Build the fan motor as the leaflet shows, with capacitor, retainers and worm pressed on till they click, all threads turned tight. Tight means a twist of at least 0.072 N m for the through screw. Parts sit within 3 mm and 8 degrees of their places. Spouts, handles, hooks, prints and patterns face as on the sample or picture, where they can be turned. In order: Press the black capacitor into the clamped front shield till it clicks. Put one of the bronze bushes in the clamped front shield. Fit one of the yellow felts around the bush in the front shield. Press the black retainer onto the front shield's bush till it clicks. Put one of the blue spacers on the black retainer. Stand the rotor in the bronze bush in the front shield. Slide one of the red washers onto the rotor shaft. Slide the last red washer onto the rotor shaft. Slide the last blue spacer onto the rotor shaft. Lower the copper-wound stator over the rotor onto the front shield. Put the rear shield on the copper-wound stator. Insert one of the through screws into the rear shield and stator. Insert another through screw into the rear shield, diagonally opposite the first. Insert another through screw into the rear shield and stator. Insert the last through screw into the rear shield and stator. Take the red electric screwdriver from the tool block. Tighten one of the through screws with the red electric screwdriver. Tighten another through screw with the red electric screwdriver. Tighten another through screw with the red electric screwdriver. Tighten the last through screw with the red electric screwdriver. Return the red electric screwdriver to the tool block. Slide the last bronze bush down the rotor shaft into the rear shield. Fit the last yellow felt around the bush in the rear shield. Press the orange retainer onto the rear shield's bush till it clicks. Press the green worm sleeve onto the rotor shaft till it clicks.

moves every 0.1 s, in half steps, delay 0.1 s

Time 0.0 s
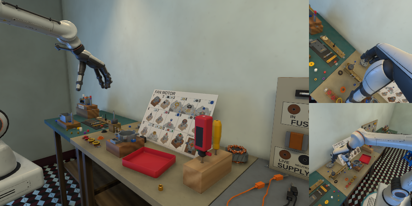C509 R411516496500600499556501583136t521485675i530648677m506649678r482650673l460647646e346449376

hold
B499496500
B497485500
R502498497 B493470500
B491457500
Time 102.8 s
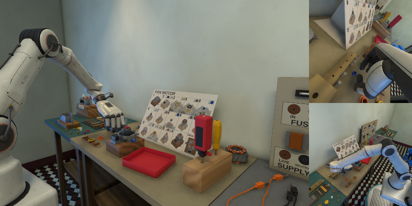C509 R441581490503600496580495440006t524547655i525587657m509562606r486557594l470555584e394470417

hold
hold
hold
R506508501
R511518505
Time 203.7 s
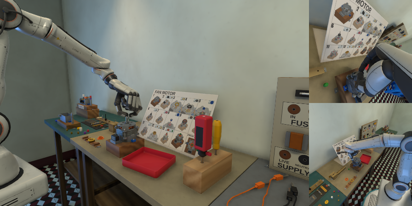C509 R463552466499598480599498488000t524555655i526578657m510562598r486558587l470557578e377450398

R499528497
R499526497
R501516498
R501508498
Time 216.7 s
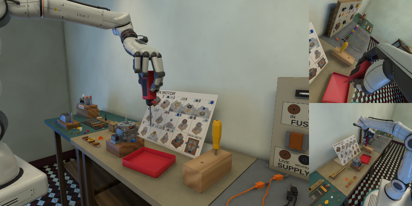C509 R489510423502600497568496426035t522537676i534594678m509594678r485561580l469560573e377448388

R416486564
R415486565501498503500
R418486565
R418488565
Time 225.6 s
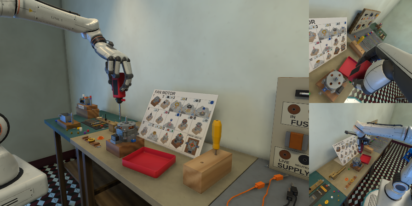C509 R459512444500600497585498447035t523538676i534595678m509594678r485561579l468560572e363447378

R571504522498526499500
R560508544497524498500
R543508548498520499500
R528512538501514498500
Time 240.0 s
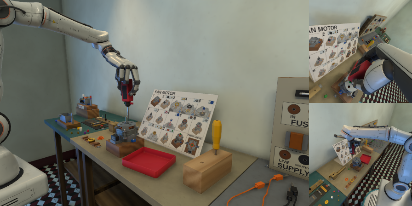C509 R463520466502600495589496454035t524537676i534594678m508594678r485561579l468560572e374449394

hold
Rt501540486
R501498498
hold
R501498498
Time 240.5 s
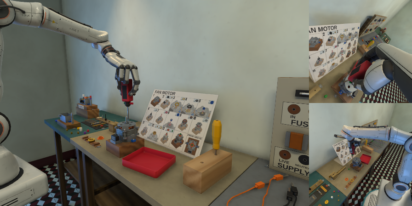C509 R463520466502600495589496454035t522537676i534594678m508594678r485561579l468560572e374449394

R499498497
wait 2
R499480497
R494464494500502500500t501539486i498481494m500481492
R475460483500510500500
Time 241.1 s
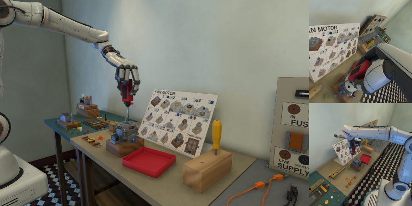C509 R463519466502600495588496454035t522537676i534594678m508594678r485561579l468560572e374449394

R454468467500516500500
R443478448500518500500
R447488433499522502500
R485498425499522502500
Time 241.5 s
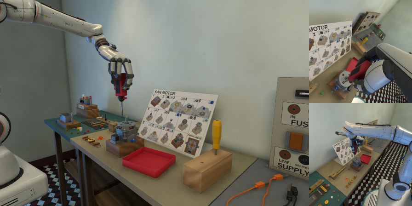C509 R455512460502600495583496445035t521537676i534594678m509595678r485561579l468560572e369448389

R523504427499522502500
R545506438497520501500
R549506455497516501500
R539514470497512501500
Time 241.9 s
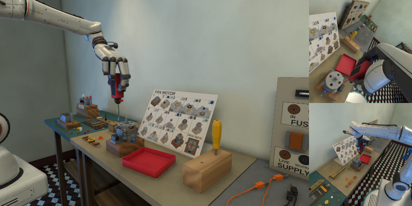C509 R457513445501600496573496432035t520538676i534593678m509595678r485561579l468560572e367447384

R523518481497508501500
R510512492498504499500
hold
hold
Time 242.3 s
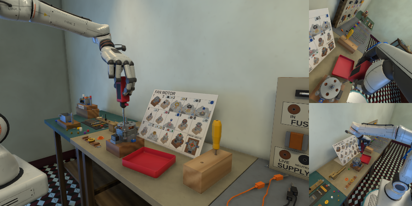C509 R463516441500600495569496428035t520538676i534594678m509595678r485561579l468560572e369447386

hold
R499502502502500501500
R499508502503500502500
R500510500
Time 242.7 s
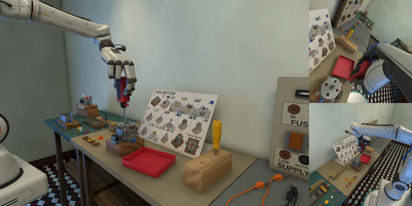C509 R463516441500600495569496427035t520538676i534594678m509595678r485561579l468560572e370447386

R500508500
R498506499
R498506499
R499504497
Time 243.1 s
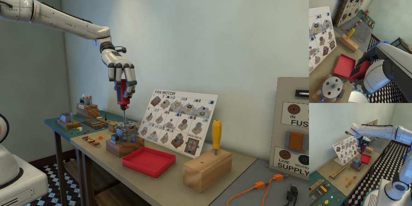C509 R463519441499600496569497427035t520538676i534594678m509595678r485561579l468560572e370447386

R499506497
R498514499
R500520500
R498520499
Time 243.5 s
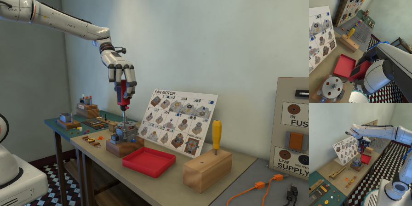C509 R463520441500600496569497428035t520538676i534593678m509595678r485561579l468560572e370447386

R498520499t506539486
hold
hold
hold
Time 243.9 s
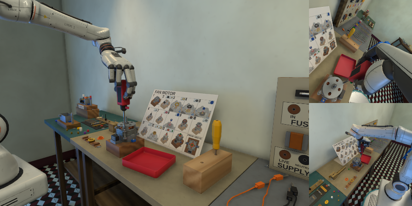C509 R463520441500600496569497428035t519538676i534593678m509595678r485561579l468560572e370447386

hold
hold
hold
hold
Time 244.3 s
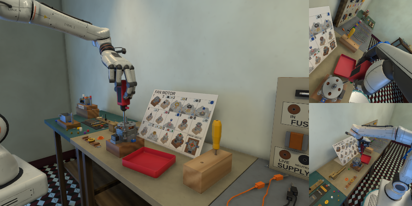C509 R463520441500600496569497428035t519538676i534593678m509595678r485561579l468560572e370447386

hold
R498518499
hold
R498518499
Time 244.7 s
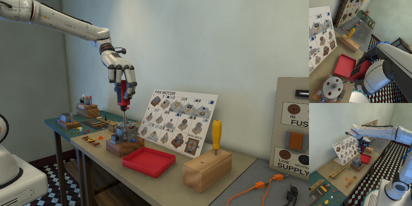C509 R463520441500600496569497428035t519538676i534593678m509595678r485561579l468560572e370447386

hold
hold
hold
hold
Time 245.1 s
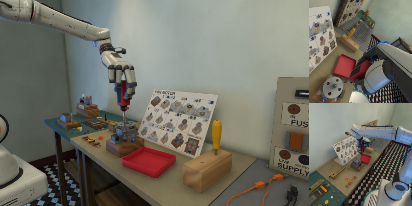C509 R463520441500600496569497428035t519538676i534593678m509595678r485561579l468560572e370447386

R498518499
hold
hold
hold
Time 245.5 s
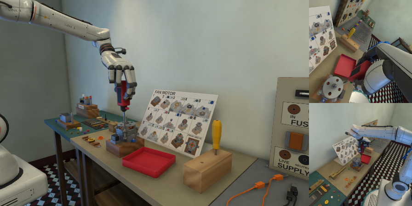C509 R463521441500600496569497428035t519538676i534593678m509595678r485561579l468560572e370447386

hold
Rt510540487m498479492
R498516496
Rt512540487i497485495
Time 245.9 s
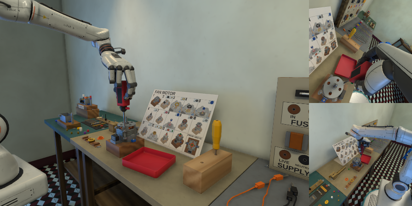C509 R463521442501600497570497429035t515537676i535591677m510596678r485562579l468560572e369447386

hold
hold
Rt513540487
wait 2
R498510496499498502500
R498504496499490502500t514541486
R498500496499486502500
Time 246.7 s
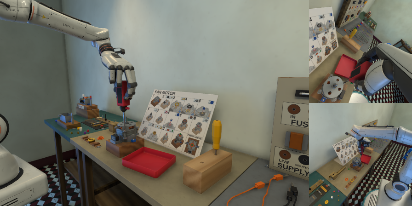C509 R463521441500600496572497431035t517537676i535591677m510595678r485562579l468560572e369447385

R498500499499484502500
R500498500500484500500
R500496500501484498500i497482494
R499494497501484498500
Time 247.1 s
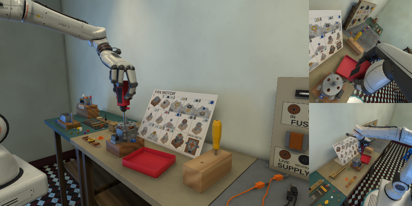C509 R463521441500600496581498442035t522537676i534593678m509594678r485562579l468560572e366447382

R499494497500486500500
R500494500500486500500t505541486m499482493
R500492500501484498500
R499494497501490498500t502540486i497480494
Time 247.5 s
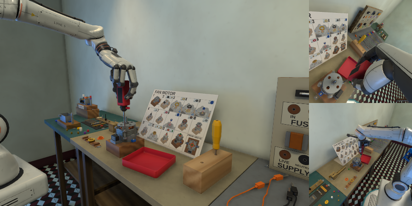C509 R463520441500600496588498452035t525537676i534594678m509593677r485562579l468560572e363447379

hold
R500498500
hold
Rt501540486
hold
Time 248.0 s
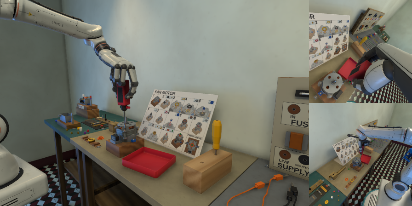C509 R463520441501600496589498454035t525537676i534594678m509593678r485562579l468560572e362447378

R498486499
R501466498
R517452487500504500500
R543456465500508500500t501540486
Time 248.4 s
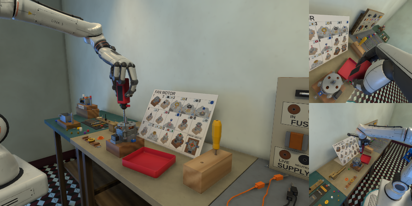C509 R463517441501600496589498454035t524537676i534594678m509594678r485561579l468560572e362447377

R567470447500512500500
R582490435500514500500
R588504432500512500500
R588508432498512499500t500540486i498481494
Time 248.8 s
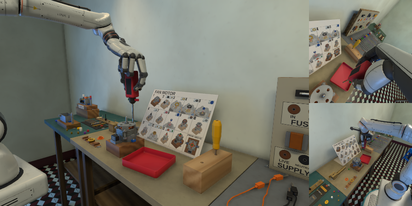C509 R476510431500600497585499447035t523537676i534594678m509594678r485561579l468560572e365447381

R586508433499514497500
R586508433499512497500
R587508431499512497500
R588508432498514496500
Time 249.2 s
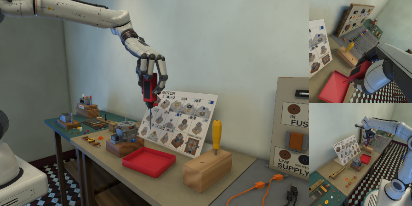C509 R495513416498600497580500440035t520538676i534594678m510595678r485561579l468560572e375448386

R586508433498514496500
R588508432499514497500
R588510432499512497500
R586510433498512496500
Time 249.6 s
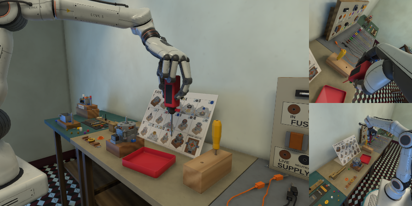C509 R514515401498600497573500432035t520538676i534594678m510595678r485561579l468560572e390451389

R577516439498512496500
R565528448499510497500
R545538464499508497500
R522542483498506496500
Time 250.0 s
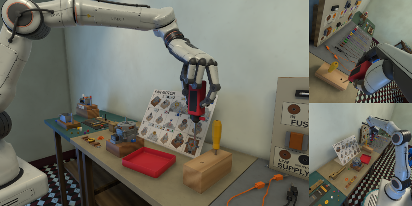C509 R531520388497600497567500426035t520538676i534594678m510595678r485561579l468560572e406458389

R505532496499504494500
R499514502
hold
hold
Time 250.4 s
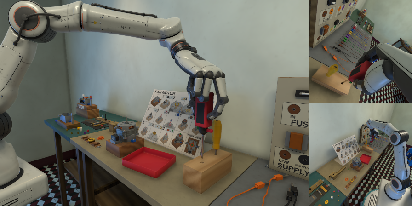C509 R535527386499600497565499424035t520538676i534594678m510595678r485562579l468560572e409459389

hold
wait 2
R494494501
hold
hold
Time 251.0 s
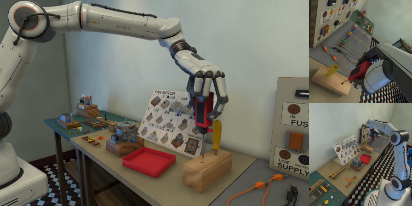C509 R535527386499600497565498424035t520538676i534594678m510595678r485562579l468560572e408459389

hold
R497506501499500502500
R497516501
R497520501497500501500
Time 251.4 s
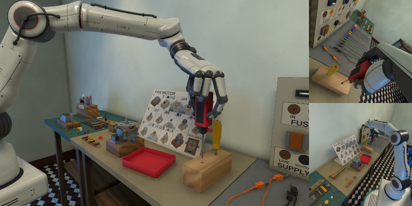C509 R535527386499600497565498424035t520538676i534594678m510595678r485562579l468560572e409459389

R496516500
R496508500
R497500501
hold
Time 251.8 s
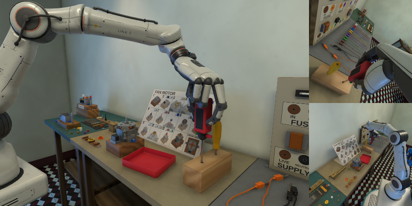C509 R534532386498600495565498424035t520538676i534594678m510595678r485562579l468560572e409460390

hold
R497520501
R497544501
R496556500
